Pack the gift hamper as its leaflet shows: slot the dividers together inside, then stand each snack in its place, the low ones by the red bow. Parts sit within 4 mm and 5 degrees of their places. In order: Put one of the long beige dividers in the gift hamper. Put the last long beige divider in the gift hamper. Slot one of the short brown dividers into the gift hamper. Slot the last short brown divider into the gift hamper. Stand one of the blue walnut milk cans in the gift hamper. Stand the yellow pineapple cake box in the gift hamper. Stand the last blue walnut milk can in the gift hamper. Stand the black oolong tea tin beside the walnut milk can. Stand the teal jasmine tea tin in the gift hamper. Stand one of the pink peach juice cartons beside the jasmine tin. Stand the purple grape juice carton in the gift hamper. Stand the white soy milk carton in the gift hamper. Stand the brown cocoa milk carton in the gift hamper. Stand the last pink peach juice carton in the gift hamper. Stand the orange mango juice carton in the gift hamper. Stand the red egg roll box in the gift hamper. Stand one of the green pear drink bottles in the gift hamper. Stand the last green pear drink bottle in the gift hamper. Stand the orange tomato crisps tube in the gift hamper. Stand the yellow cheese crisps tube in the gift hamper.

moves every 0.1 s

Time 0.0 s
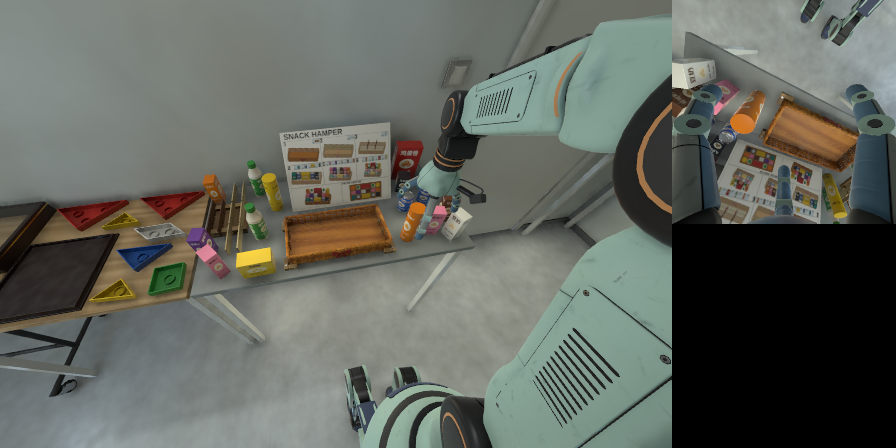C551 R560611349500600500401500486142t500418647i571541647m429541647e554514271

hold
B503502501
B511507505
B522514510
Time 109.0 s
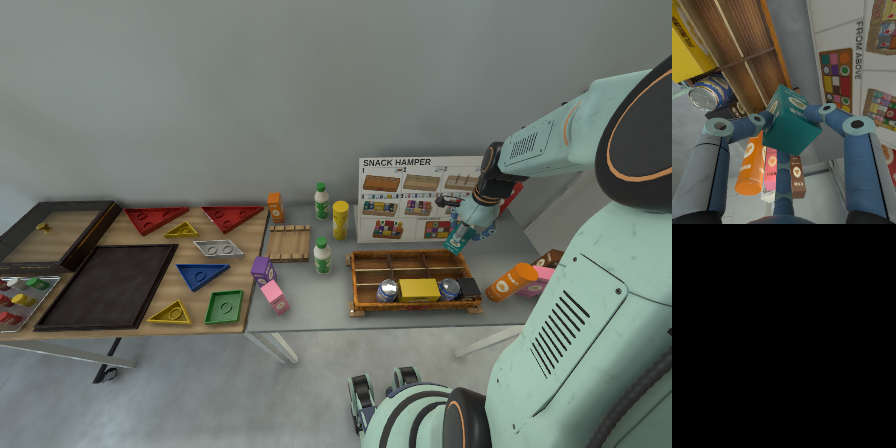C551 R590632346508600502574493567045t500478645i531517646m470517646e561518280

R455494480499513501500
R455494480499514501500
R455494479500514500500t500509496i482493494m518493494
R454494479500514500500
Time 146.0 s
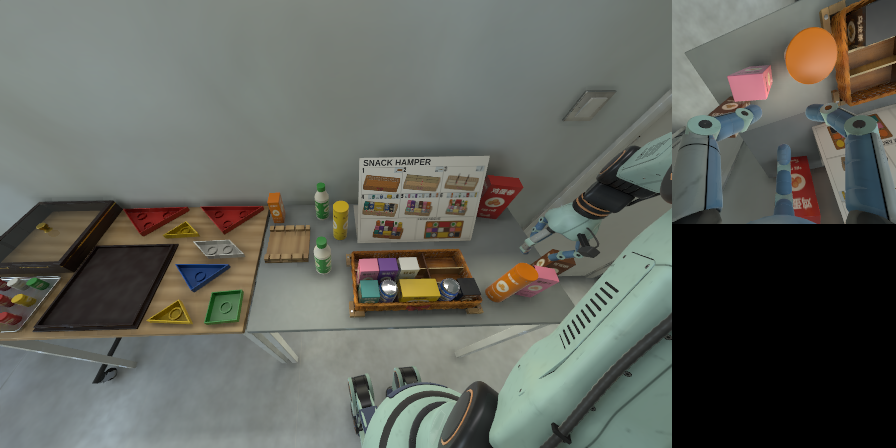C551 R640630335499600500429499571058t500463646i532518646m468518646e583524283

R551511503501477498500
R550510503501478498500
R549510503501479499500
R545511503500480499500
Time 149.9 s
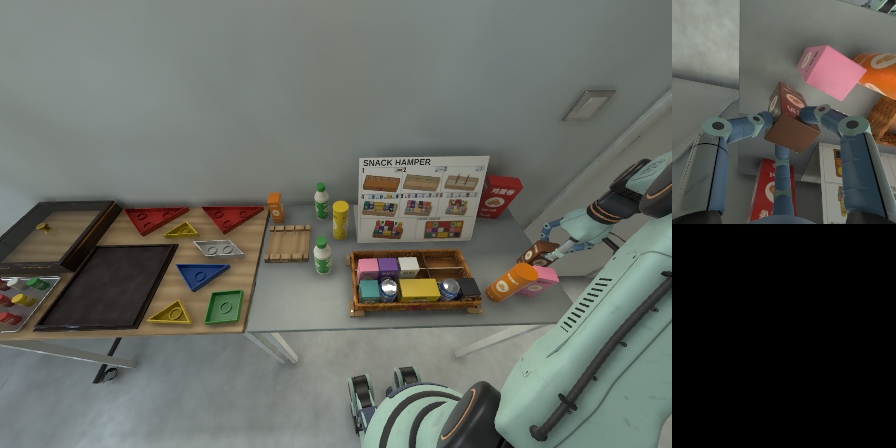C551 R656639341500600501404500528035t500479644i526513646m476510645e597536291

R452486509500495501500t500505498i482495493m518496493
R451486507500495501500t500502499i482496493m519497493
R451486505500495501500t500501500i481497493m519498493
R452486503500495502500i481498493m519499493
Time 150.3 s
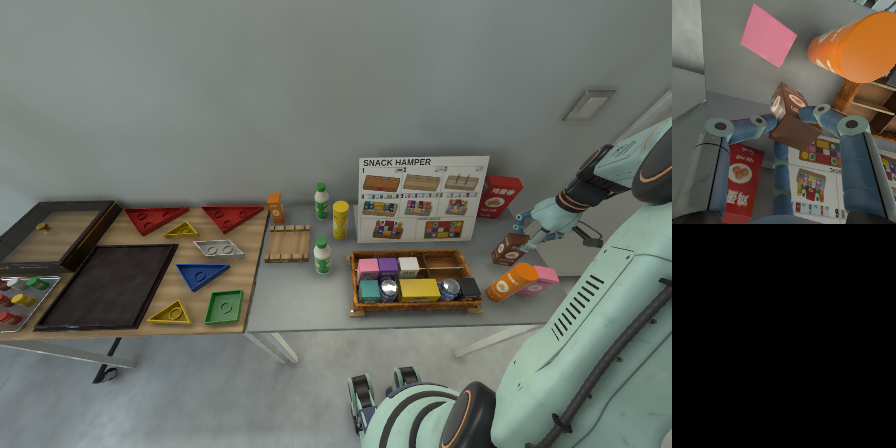C551 R634633344500600501402499521033t500482643i526512646m476510645e584527288

R451486501500495502500t500499501
R451486499500495501500t500503499i485494494m515495494
R450488496500495501500
R450492494500495502500
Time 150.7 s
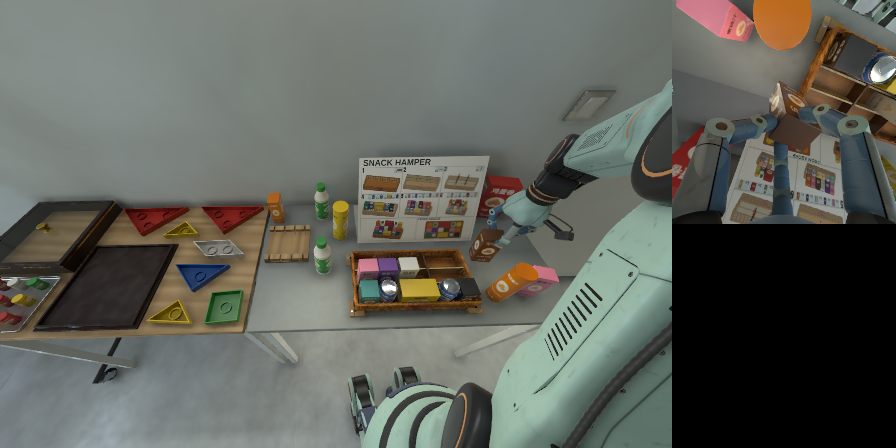C551 R613627343499600502401499513032t500482643i527512645m476509645e571520281

R451495492499495502500t500502499m516497494
R451496490499495501500i485496495
R451497487500494501500
R451497485500494502500
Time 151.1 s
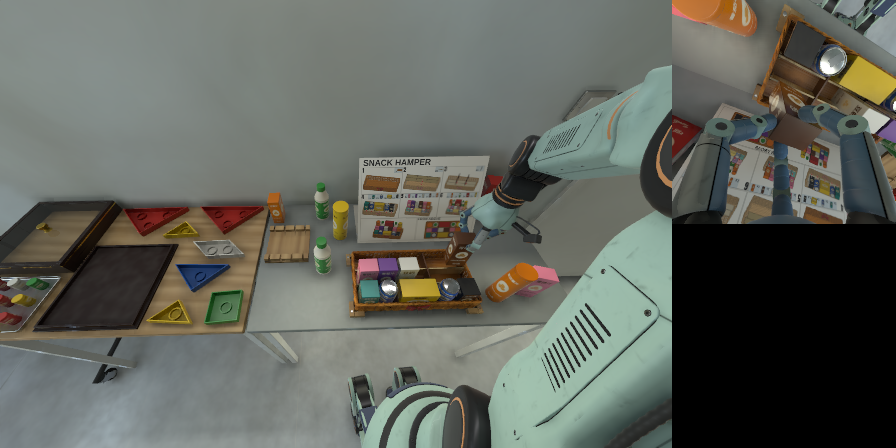C551 R591626338498600501400498505032t500482643i527511645m476509645e561515273

R454497484500495502500i484496495
R457498483500496502500
R467503486500497501500
R481510492500498501500
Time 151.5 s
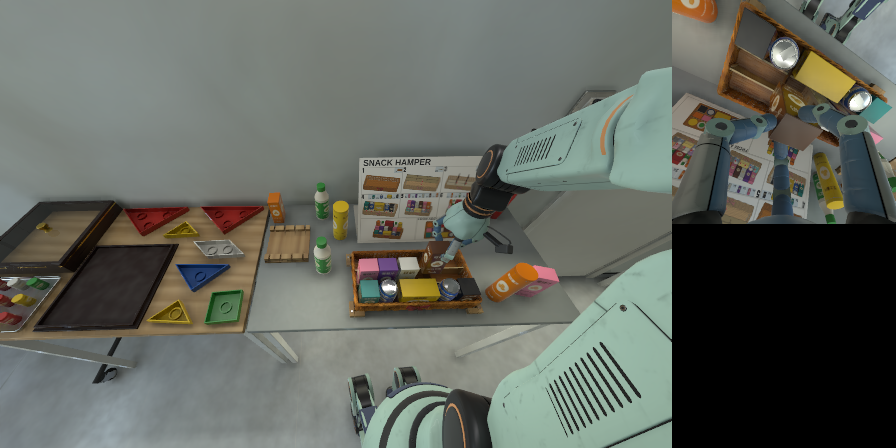C551 R573626331497600501400497498032t500482643i527511646m476509645e556511264

R493511497
R499506500i484497494
R500501500
hold
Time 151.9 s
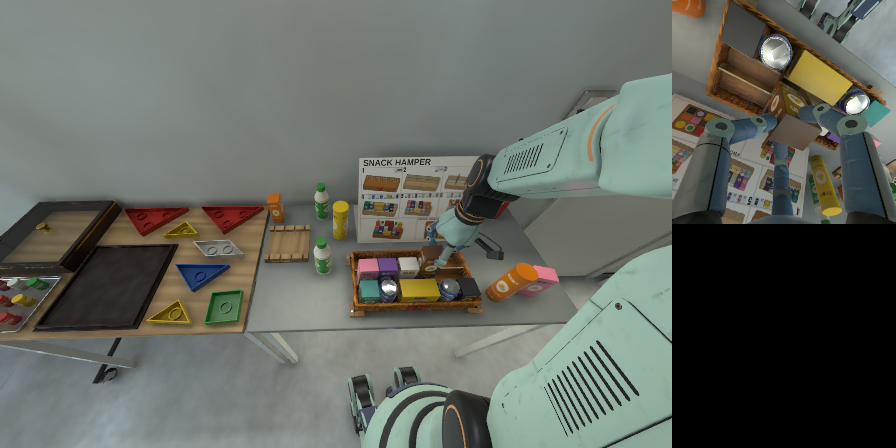C551 R571630330496600501400496498032t500482643i527512646m476509645e556512265

hold
hold
R501501500500498504500
R501503499499496508500
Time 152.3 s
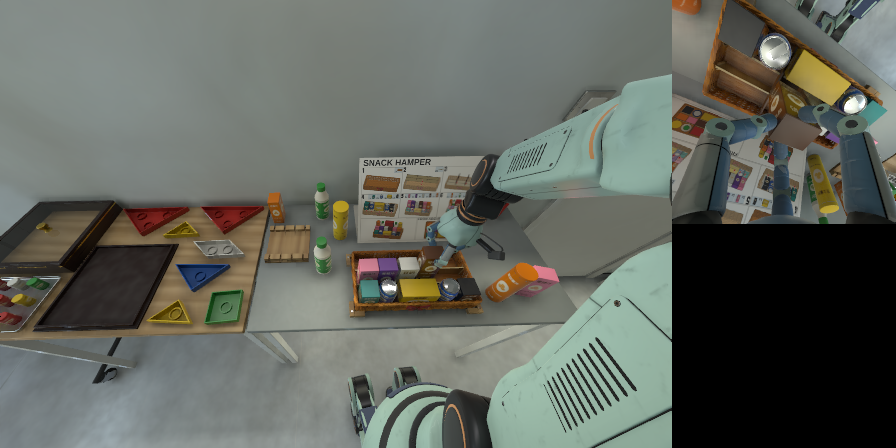C551 R571630330492600501400492496032t500482643i527512646m476509645e556512266

R501501498499497507500
hold
R500502499500499501500
R500507500
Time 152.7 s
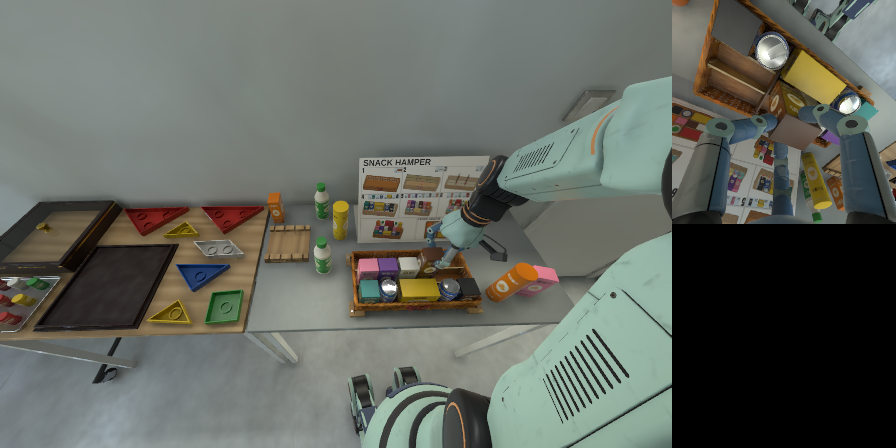C551 R571631330487599500401487493032t500482643i527512646m476509645e557513268

R500511500
R500513500
R500516500
R500518500i483497494
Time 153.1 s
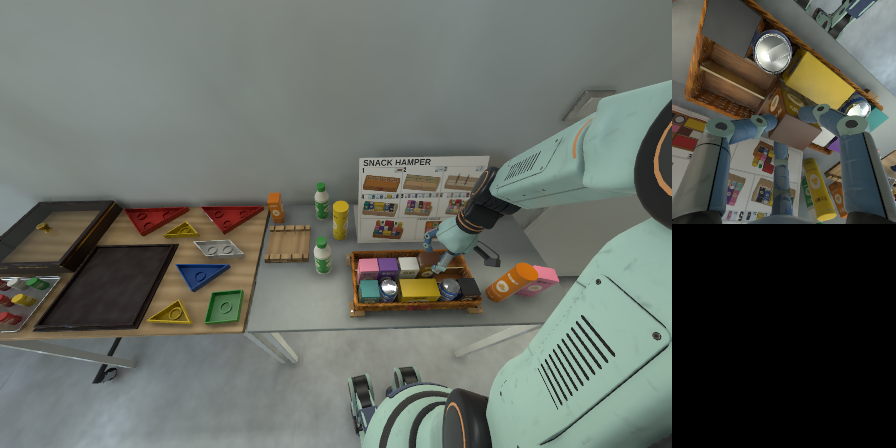C551 R571638330487599500401487493032t500482643i526512646m476509645e558514272

R500517500
R500514500m516498494
R500509499
R500504499
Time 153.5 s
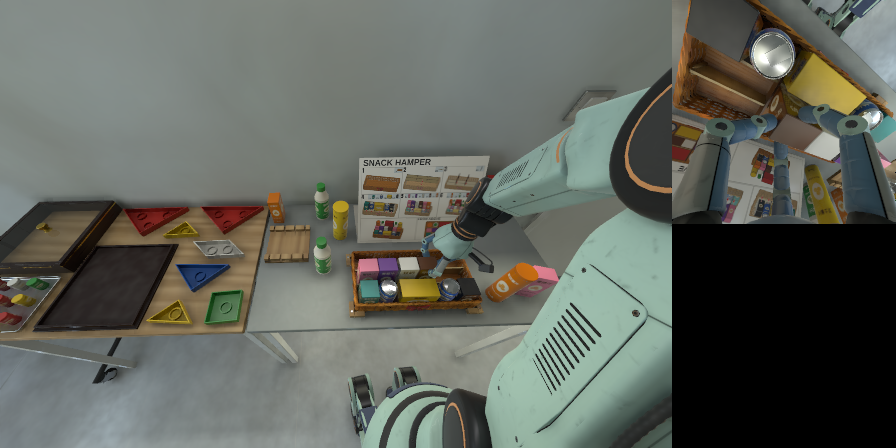C551 R571643329487599500401487493032t500482643i526512646m476509645e560516276

R500501500
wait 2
R500500500i488497496m512497496
Rt500501500i496499499m504499499
Rt500499500i501501500m499501500
Rt500497500i503502500m498502500
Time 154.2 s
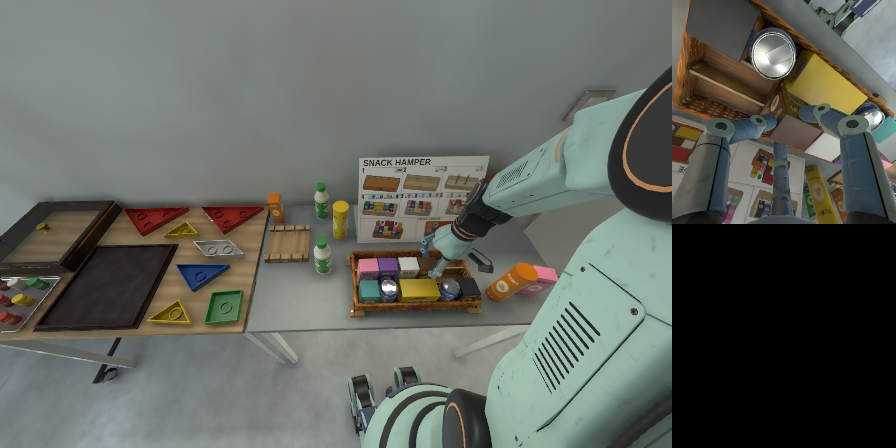C551 R571644330487599500401487493035t500481643i528513646m474509646e560516277

Rt500495500i504503500m496503500
Rt500486502i507506500m493507500
Rt500486503i504505501m494508501
Rt500489503i501503501m497506501
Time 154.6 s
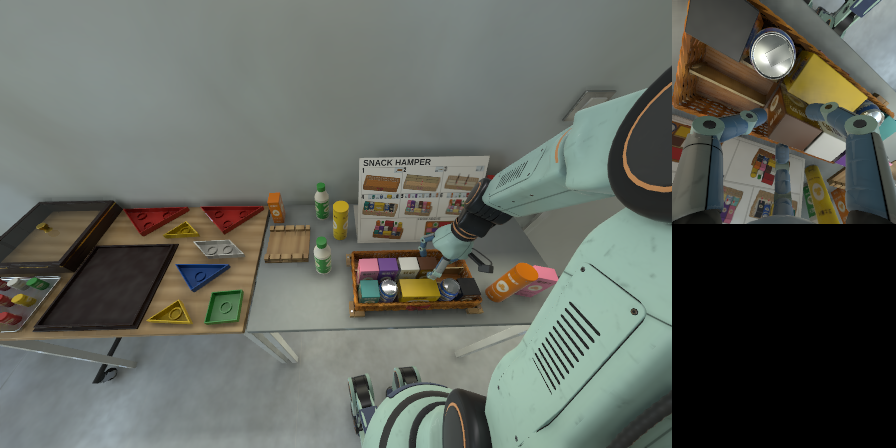C551 R571644330487599500401487493054t500468645i533518646m468516646e560516277

Rt500494502
hold
hold
Rt500499500
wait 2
R501488500
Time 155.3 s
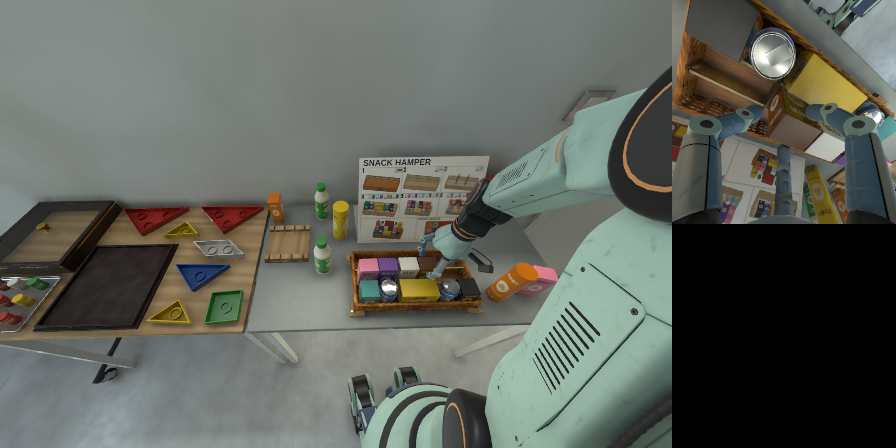C551 R571643329487599500401487493057t500463647i532518647m468518646e560516277

R505475499500501500500
R521473498500503499500
R539478497499504498500
R549484496499505498500
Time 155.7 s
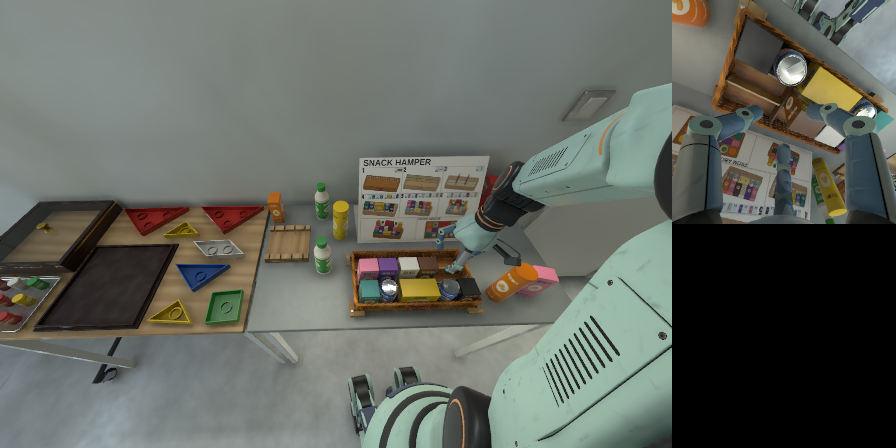C551 R583632329489599500401489498057t500463647i532518647m468518646e560514271

R551487496499506497500
R551488495499506497500
R552489495499506497500
R553490495499505497500
